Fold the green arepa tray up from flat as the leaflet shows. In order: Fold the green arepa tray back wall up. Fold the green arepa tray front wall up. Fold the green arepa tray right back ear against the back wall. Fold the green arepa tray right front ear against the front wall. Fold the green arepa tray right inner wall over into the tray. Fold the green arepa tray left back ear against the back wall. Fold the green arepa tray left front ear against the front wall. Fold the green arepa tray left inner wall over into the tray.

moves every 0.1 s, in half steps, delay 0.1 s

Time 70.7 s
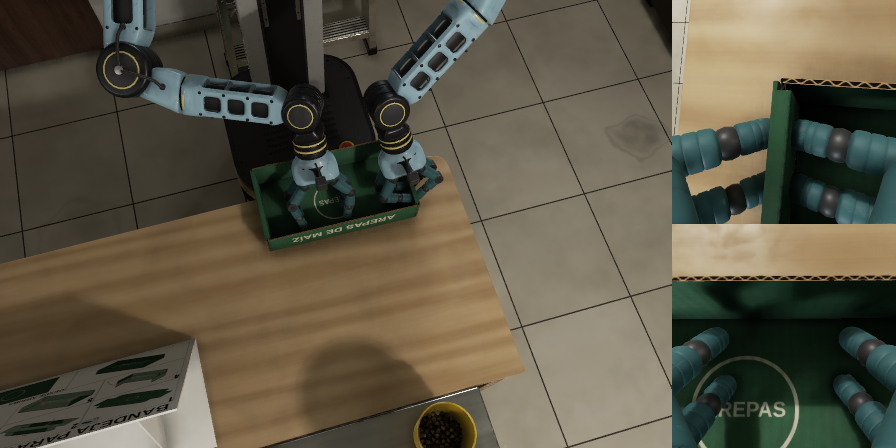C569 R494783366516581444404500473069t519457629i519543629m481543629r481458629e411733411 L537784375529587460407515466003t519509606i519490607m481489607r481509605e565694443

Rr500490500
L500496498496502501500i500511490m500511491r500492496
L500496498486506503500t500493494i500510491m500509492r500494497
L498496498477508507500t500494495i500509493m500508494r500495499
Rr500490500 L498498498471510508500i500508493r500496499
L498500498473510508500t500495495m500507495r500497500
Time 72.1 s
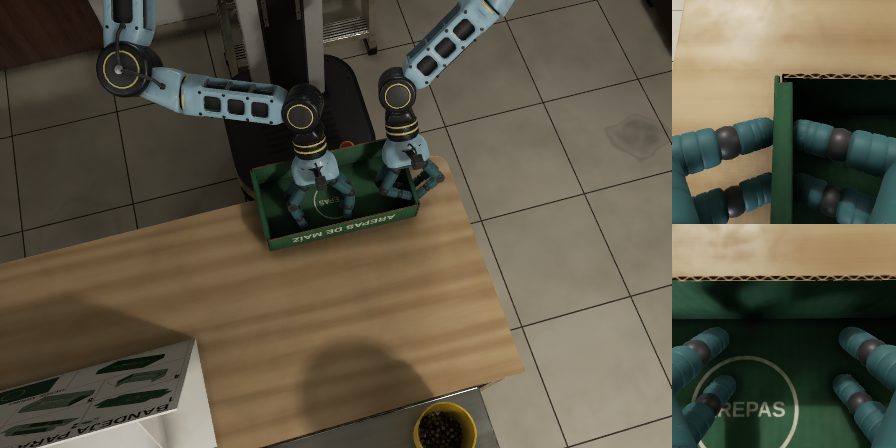C569 R494783366516581444404500473069t519457629i519543629m481543629r481457629e411733411 L537784374519577438404501472004t519509606i519489608m481489605r481510606e573696448

L498530502499494494500
Rm500503500 L498530502501494494500t500497500i500507495m500506497r500494496
hold
L498526502
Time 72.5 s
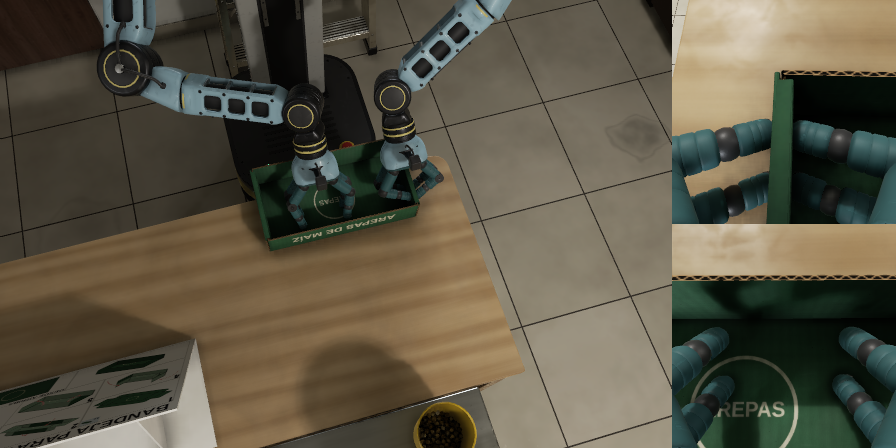C569 R494783366515581444404500473069t519457629i519543629m481542629r481456629e411733411 L537785374522575438405504470003t519509605i519489606m481489606r481509606e571698447

L498526502
Rr500492500
hold
Rr500492501 Li500506496r500496497
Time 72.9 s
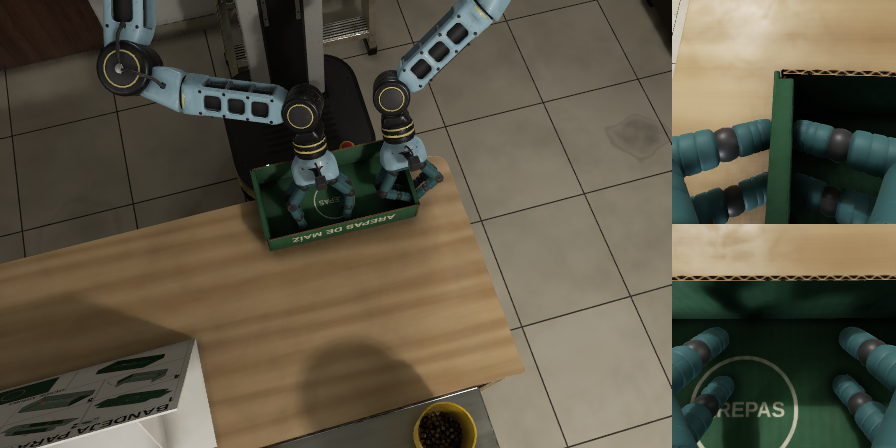C569 R494783366516581444404500473069t519457629i519543629m481543629r481456628e411734411 L537785374523576439405504470004t519509605i519489606m481489606r481509606e571698446

R504514501e505496497 L498518502t500499500i500503499m500503499r500498499
R512504500e512482487 L498510502t500501500i500499500m500499500r500501500
R519498494r500492501e520478486 L498504502i500499500m500499500r500501500
R522492489 L498498502
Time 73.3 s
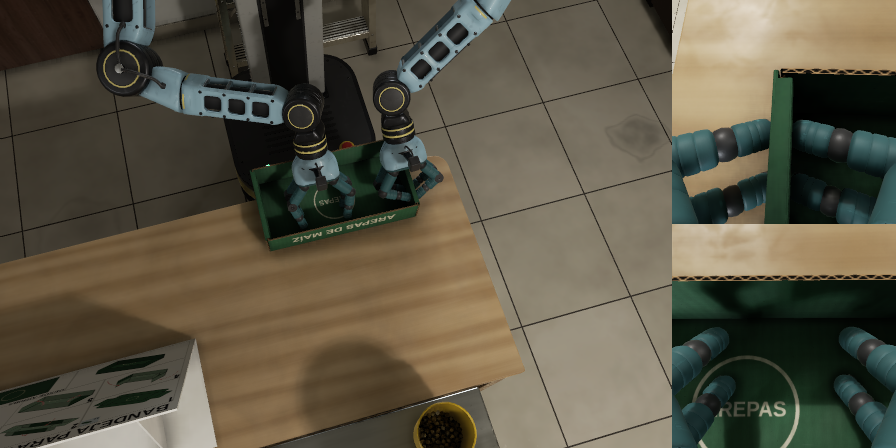C569 R495783366516582445404500473069t519457629i519543629m481544629r481458629e411732410 L537785374523576439405504470005t519510606i519488607m481488606r481510606e571698446

R521490481 L502496498t500501500i500499500m500499500r500501500
R518490478m500498500r500497500 L502496491498500498500t500502500r500502500
R516494470m500497500r500505499 L506496480500500502500t500502500
R515498464r500507499 L509496472503502504500t500502500i500499500m500499500r500502500
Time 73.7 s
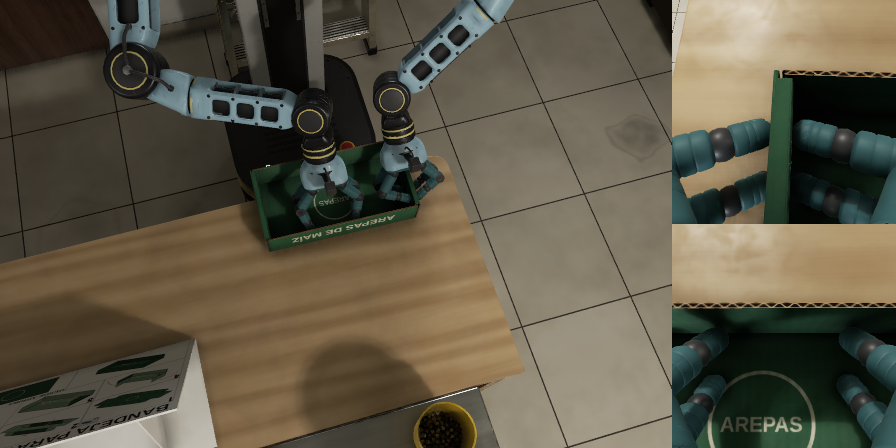C569 R499782363515582445404500473069t519457629i519543629m481545629r481449630e415730409 L537785373523576439405505470009t519512606i519487607m481486606r481512606e571697447

R516498458 L511496463503504505500
R516498456r500504500 L512498457504504507500t500502500i500498500m500498500r500503500
R513498463 L512498457504504507500t500504501i500497501m500497501r500504501
R510500469 L510498461505504505500t500504502i500496502m500496502r500504502
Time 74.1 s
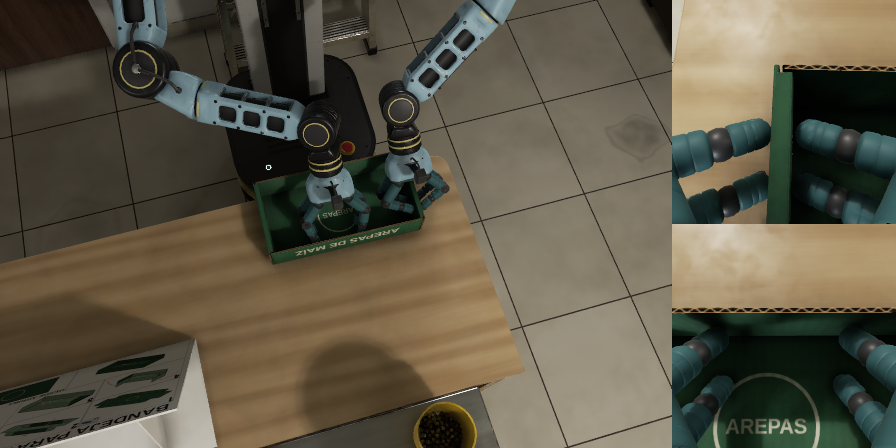C569 R502782356515582445404500473069t519457629i519543629m481543629r481456629e420728408 L538784367519578440404502472012t519514606i519485607m481485607r481514606e570697446

R507500476 L509496474503504504500t500506502i500495502m500495502r500506502
R505498483 L505494487r500505502
R502498491 L501494496t500503501i500497501m500497501
hold
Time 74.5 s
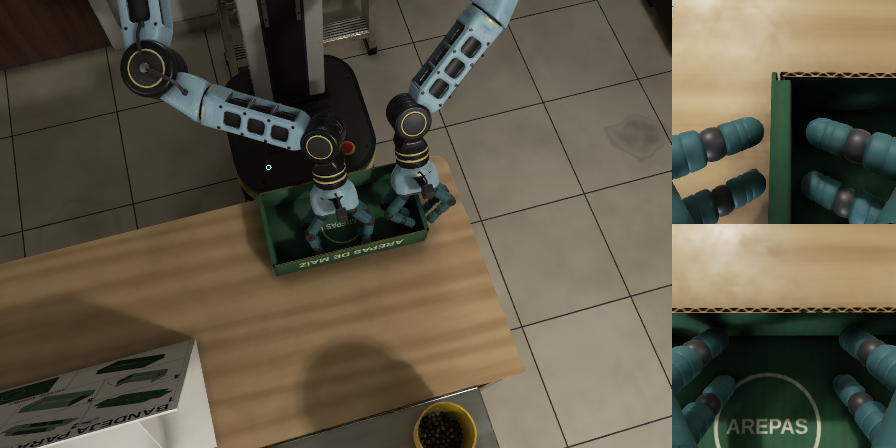C569 R503782351515582445404500473069t519457629i519543629m481543629r481457629e423727408 L540784362516580442404500474023t519520608i519481609m481481608r481519608e569697445

L498498500500500500500
L498498502
hold
hold
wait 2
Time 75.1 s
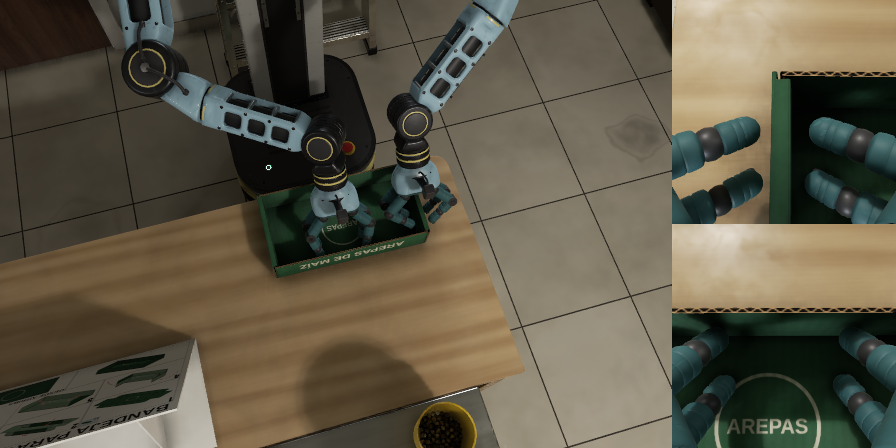C569 R503782350515582445404500473069t519457629i519543629m481543629r481457629e424727408 L540784362516580442403500474025t519521609i519479609m481479609r481521609e569697445

R496500501
L501500504
hold
R498500502
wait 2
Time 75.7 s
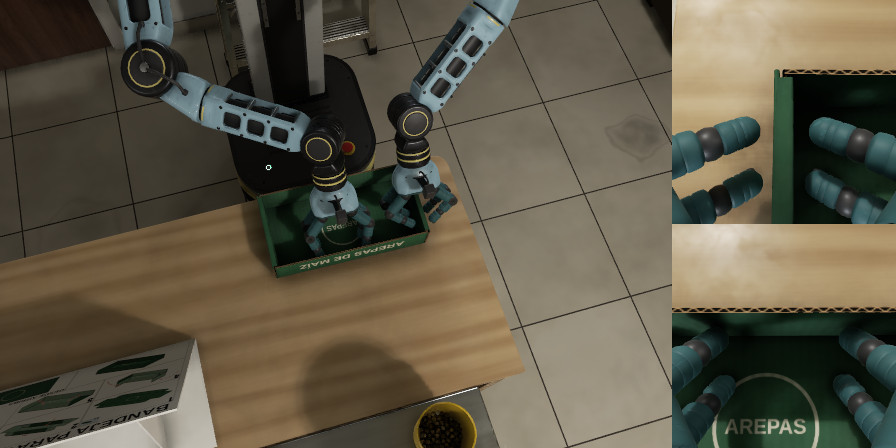C569 R503782350515582445404500473069t519457629i519543629m481543629r481457629e423727408 L540784362516580442403500474025t519521609i519479609m481479609r481521609e569697445

hold
R498490509 L497488507t500503500i500497500m500497500r500503500
R495482515 L496474511t500504501i500495501m500495501r500505501
R492468522 L495462515t500504501
R491458526 L494454520t500503502i500496502m500496502r500504502
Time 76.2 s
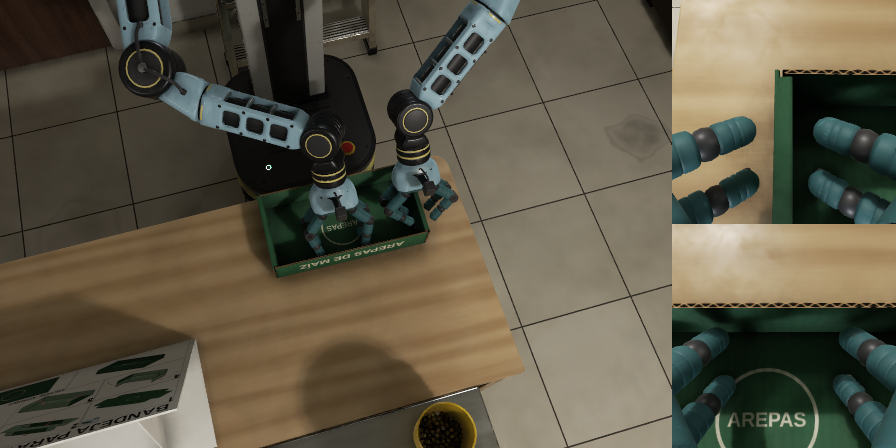C569 R503780352515582445404500473069t519457629i519543629m481543629r481457629e423727407 L540781363516580442403500474031t519524609i519476610m481476609r481524609e570696446

R488440531 L493444524
R486426533 L491434528t500503502i500497502m500497502r500503502
R481416535 L490426533m500498502r500502502
R473414540 L490424541t500504504i500495504m500496504r500505504
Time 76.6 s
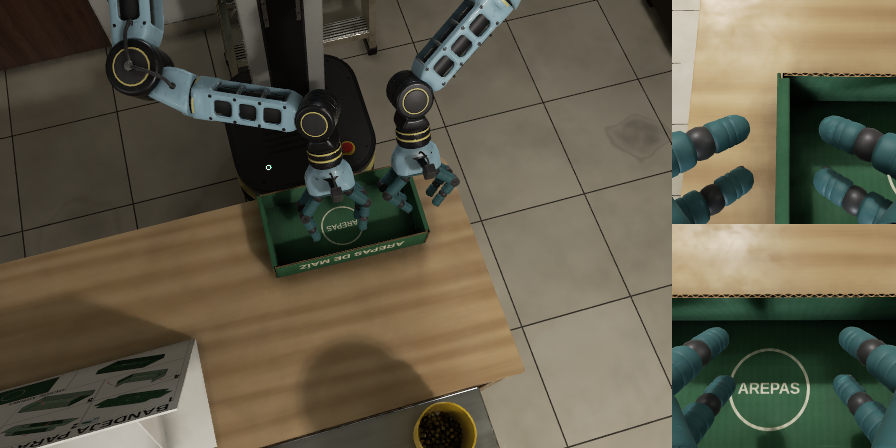C569 R501770357516582444404500473069t519457629i519543629m481543629r481457629e418725406 L539772367516580442403500474038t519527612i519473612m481473611r481527611e573690449

R459418547 L492426553i500496503m500496503
R441422553 L499428566t500504504i500495504m500495504r500505504
R420430557 L508434578t500503502i500497502e540456557
R406438558 L516440587
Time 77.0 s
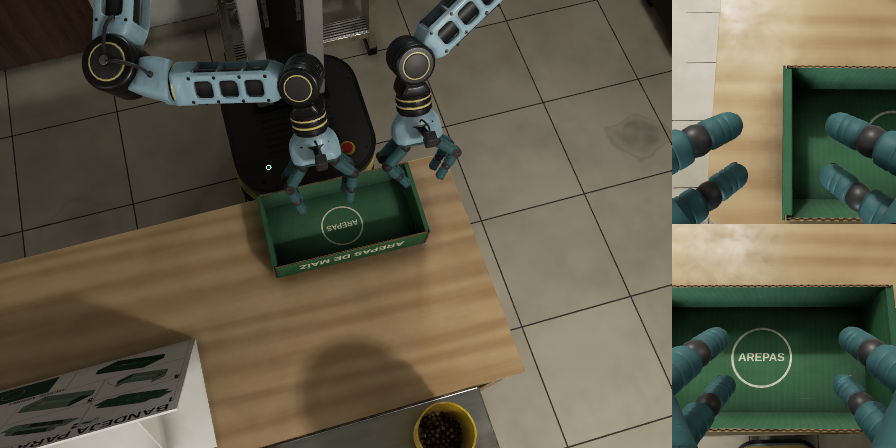C569 R493756364516581444404500473069t519457629i519543629m481543629r481457629e411721404 L538759376516579441403500474047t519532616i519468616m481468615r481532615e579683455

R406450552 L517450582
R417462545 L515462573
R430474537 L514474558
R440482528 L514482548
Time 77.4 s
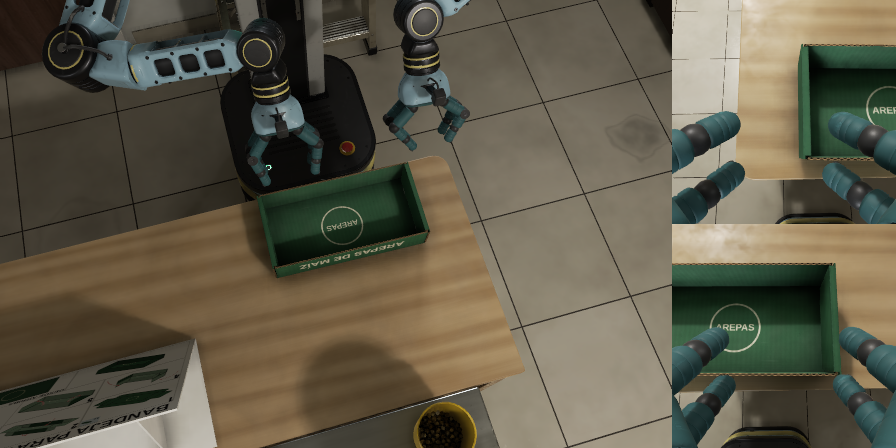C569 R478747373516581444404501473069t519457629i519543629m481543629r481457629e396718406 L541751389515579441403500474049t519533616i519467616m481467617r481533617e586678466

R455488519 L511488534
R468492515 L507492525
R481496508 L503496514
hold
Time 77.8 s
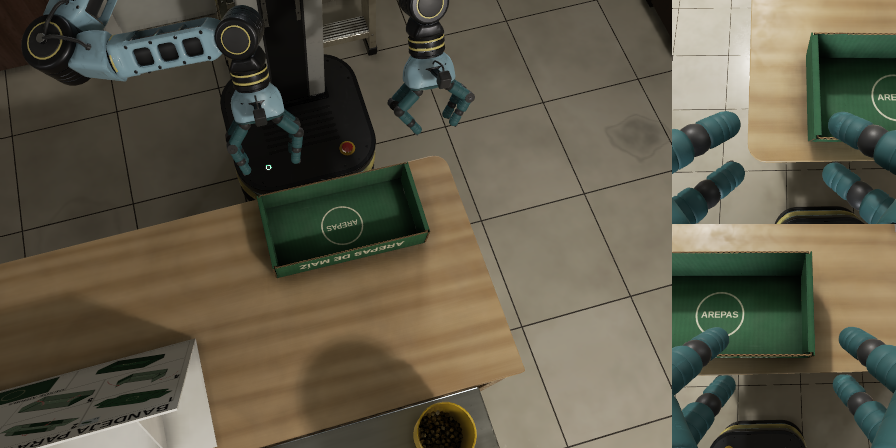C569 R471745376515582444404500473069t519457629i519543629m481543629r481457629e388716409 L543749395516580442403500474049t519533616i519467616m481467617r481533617e589678472

hold
hold
hold
hold
